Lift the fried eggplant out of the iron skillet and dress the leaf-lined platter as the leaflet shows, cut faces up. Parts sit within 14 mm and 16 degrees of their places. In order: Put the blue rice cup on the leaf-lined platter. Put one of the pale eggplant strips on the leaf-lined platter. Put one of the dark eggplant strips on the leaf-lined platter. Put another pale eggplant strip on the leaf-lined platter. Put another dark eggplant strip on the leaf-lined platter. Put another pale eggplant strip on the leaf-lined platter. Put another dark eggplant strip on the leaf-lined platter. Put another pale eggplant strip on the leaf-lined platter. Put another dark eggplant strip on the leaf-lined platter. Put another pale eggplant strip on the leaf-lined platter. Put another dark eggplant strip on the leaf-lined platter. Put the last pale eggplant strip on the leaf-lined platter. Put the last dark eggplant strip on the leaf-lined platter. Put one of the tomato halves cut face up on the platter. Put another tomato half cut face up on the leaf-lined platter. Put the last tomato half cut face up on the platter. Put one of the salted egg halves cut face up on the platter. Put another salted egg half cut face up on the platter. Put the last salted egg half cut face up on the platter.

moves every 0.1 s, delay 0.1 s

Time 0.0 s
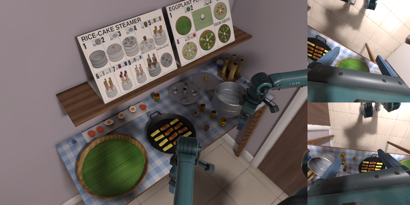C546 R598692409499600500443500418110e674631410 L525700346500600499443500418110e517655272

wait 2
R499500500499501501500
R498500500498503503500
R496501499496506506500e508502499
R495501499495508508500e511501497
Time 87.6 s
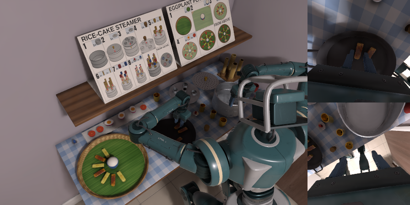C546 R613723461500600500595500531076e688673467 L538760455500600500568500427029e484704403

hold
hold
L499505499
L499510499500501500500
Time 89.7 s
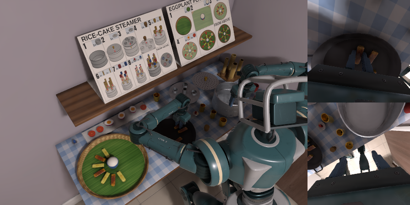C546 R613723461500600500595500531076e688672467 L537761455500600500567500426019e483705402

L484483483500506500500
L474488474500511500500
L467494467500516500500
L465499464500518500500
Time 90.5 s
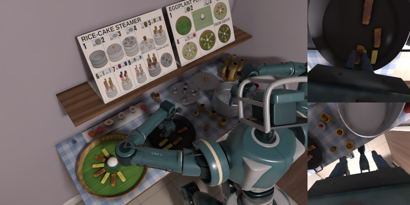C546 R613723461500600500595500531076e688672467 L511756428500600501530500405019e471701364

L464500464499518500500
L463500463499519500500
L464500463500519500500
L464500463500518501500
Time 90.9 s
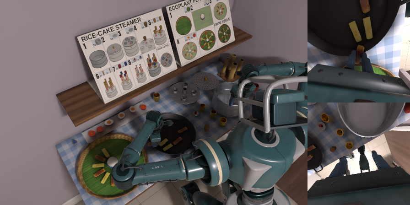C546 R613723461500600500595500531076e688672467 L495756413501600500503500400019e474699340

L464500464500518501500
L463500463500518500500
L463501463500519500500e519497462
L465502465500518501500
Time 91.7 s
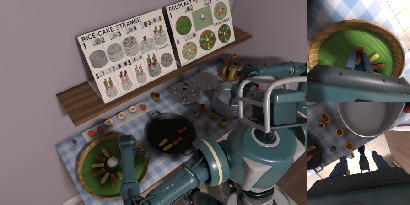C546 R613723461500600500595500531076e688672467 L470758386500600500460500408019e487694313

hold
L500501500
hold
hold
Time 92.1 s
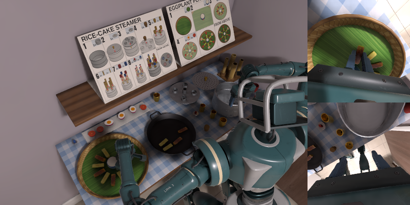C546 R613723461500600500595500531076e688672467 L468760385500600500458500409019e487694313

L499504502
L498509504
L498512503
L499512501
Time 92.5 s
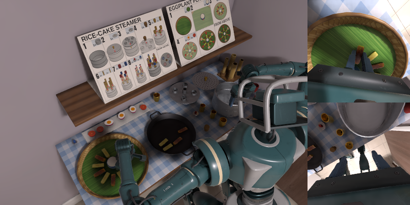C546 R613723461500600500595500531076e688672467 L468763386501600500458500409019e486694315

L500508500
L500503500500500500508
L500502500
hold
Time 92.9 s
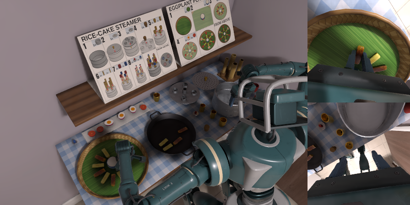C546 R613723461500600500595500531076e688672467 L468765386501600500458500409027e486694315

hold
hold
hold
L500492500
L502484502500499500500
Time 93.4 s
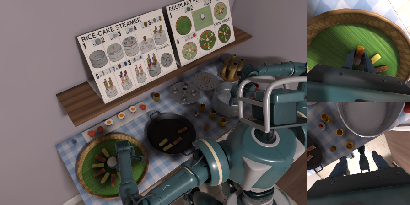C546 R613723461500600500595500531076e688672467 L468763386500600500459500409027e486694315

L508482507500496500500
L514485513500493500500
L519490517500488500500e493505509
L522494520500484500500e490506515
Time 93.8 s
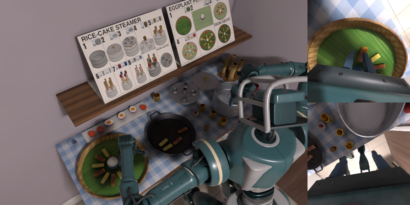C546 R613723461500600500595500531076e688672467 L474757392500600500472500404027e485695317

L523497521500482500500
L523500520500483500500
L523501520500483499500
L523500521500482499500
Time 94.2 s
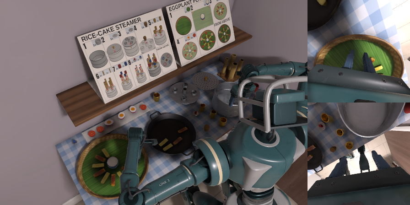C546 R613723461500600500595500531076e688672467 L483757400500600500494500400027e480696325

L523500521500482500500
L523500521500483500500
L523500520500483500500
L523500520500482500500
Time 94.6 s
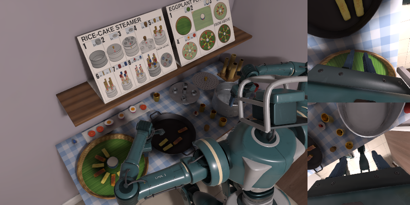C546 R613723461500600500595500531076e688672467 L494757410500600500523500403027e475698336

L523500520500482499500
L523500521500482499500
L523500521500482500500
L523500521500483500500
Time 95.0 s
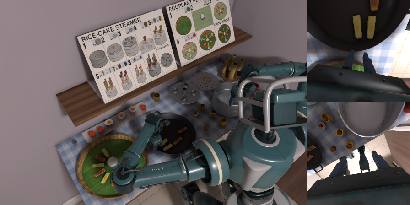C546 R613723461500600500595500531076e688672467 L503757417500600499546500411027e472700349

L523501520500483500500
L523503519500483500500e498501533
L520505517501486500500
L514506513501491500500
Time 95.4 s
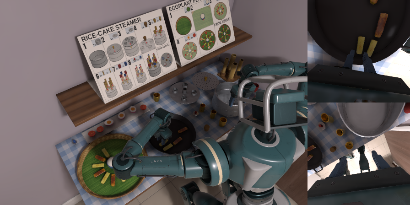C546 R613723461500600500595500531076e688672467 L512758426500600500565500424027e471701363

L507505507500496500500
hold
hold
L500500499
hold
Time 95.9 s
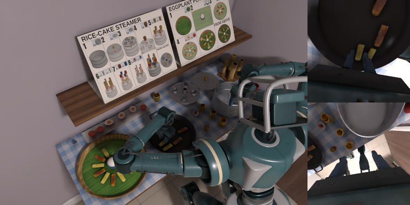C546 R613723461500600500595500531076e688672467 L514759427500600500568500426027e471701366

hold
L501505499
L502510499
L502513499
L500512500
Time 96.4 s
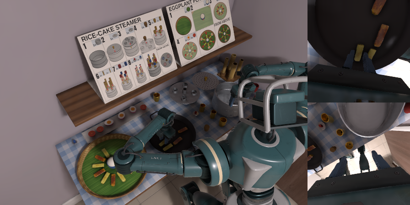C546 R613723461500600500595500531076e688672467 L515763427500600500568500426027e471703366

L500508500
L500503500
L500501500
hold
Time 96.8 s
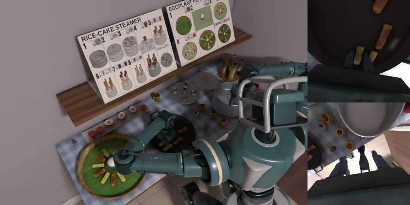C546 R613723461500600500595500531076e688672467 L515765427500600500568500426027e471703366

hold
L500500500500499500497
hold
L500500500500500500497
hold
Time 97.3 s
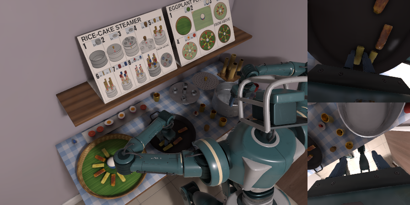C546 R613723461500600500595500531076e688672467 L515765427500600500568500427020e471703366

L500500500500500500497
hold
hold
L500500500500500500497
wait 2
L500491500500500500497
L498482498500501500500
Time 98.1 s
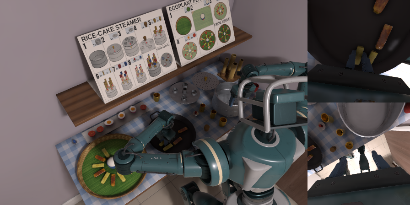C546 R613723461500600500595500531076e688672467 L515765427500600500568500427018e471703366

L489479493500504500500
L479483486500507500500
L469489479500512499500
L462495474500516500500
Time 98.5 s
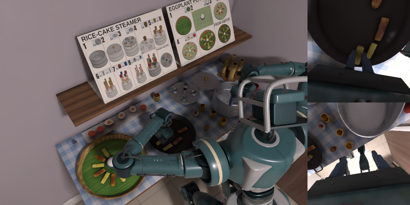C546 R613723461500600500595500531076e688672467 L509757423500600500562500422018e471700355

L459499472500518500500
L459500472500519500500
L459500471500519501500
L460500471500519501500
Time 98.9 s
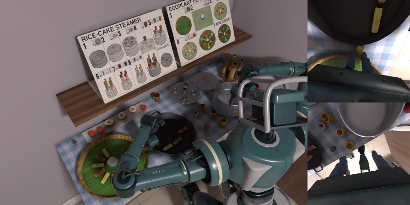C546 R613723461500600500595500531076e688672467 L489756409500600500536500407019e475698335

L459501471500519500500
L461504473499517500500
L470508480499512501500e507500484
L481511487500507501500
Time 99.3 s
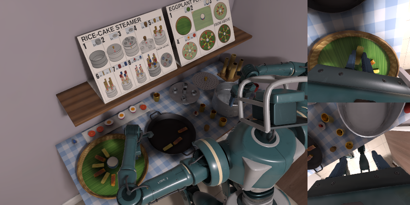C546 R613723461500600500595500531076e688672467 L473758398501600500513500401018e480696324

L490507493
L497503497500501500500
hold
hold
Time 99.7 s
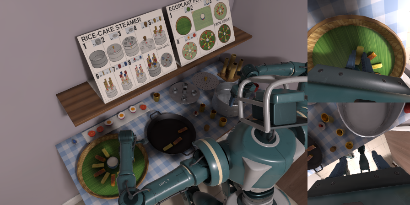C546 R613723461500600500595500531076e688672467 L471760396500600500510500400018e481696322

L501505501
L501509502
L500512501
L500511500
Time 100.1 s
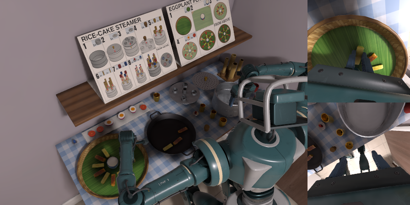C546 R613723461500600500595500531076e688672467 L471763397500600500510500400019e481696323

L500507500
L500503500500500500508
hold
hold
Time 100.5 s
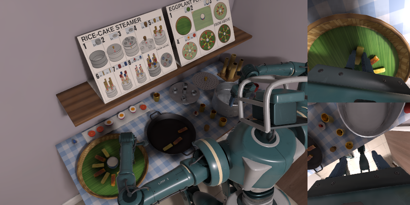C546 R613723461500600500595500531076e688672467 L471765397500600500510500400026e480696324

hold
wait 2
L500492500
L502483502
L509481507500499500500
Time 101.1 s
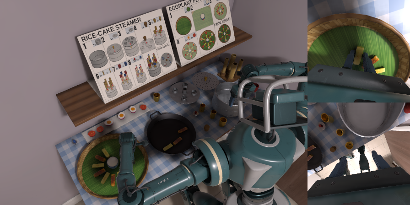C546 R613723461500600500595500531076e688672467 L471762397500600500510500400027e481696323

L518484513500498500500
L530490521500496500500
L538495527500494500500
L542498529499493500500
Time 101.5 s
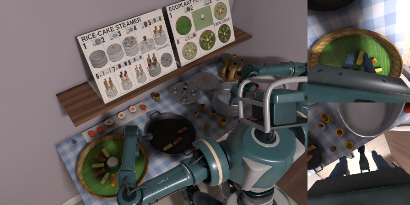C546 R613723461500600500595500531076e688672467 L481757404500600500514500401027e477697330

L543499530500492500500
L544500530500492499500
L543500530500493499500
L542500529500493500500e492504549
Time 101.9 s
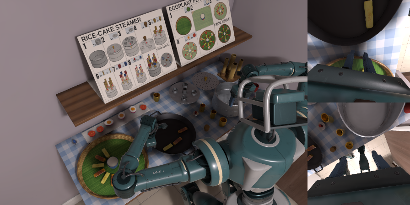C546 R613723461500600500595500531076e688672467 L502757418500600500527500404027e472700349

L543500529500492500500e496501553
L544500530500492500500
L543501530500493499500
L543500530501493499500
